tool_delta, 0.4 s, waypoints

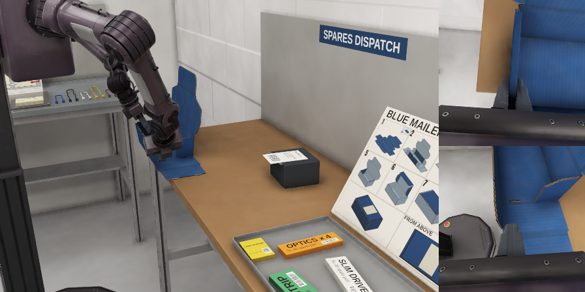R -198 542 1430, -15 70 69, 95 -10 31, 0. L -288 551 1745, 41 90 15, 34 0 -94, 9. Base. Camera 1447, -1 34 94, 100 3 0

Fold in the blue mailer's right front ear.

R511451518505500502500 L500500500500500500495 B500500500
